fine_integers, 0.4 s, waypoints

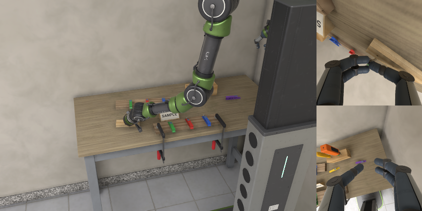R 508 -271 361, 50 -5 -87, -21 -98 -6, 25, tips 0 -22 145, 12 20 146, -12 21 146. L 491 465 35, 79 -32 -53, 4 88 -47, 0, tips 0 8 129, 12 -8 131, -12 -6 130. Base. Camera -956 724 1038, 82 -22 -53, -27 -96 -1
50755,-27124,36116,-30126,3373,-8096,2479,0,-2169,14529,1152,1989,14603,-1151,2051,14635,49147,46463,3541,-2194,21716,-5632,0,0,766,12919,1152,-824,13083,-1151,-607,12987,0,0,0

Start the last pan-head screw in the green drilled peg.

50742,-27156,36109,-30120,3375,-8091,2495,0,-2175,14525,1151,1935,14599,-1151,2009,14637,49723,46644,4232,-4955,23103,-4641,0,0,568,12821,1152,-353,12787,-1151,-512,12893,-3,-5,2
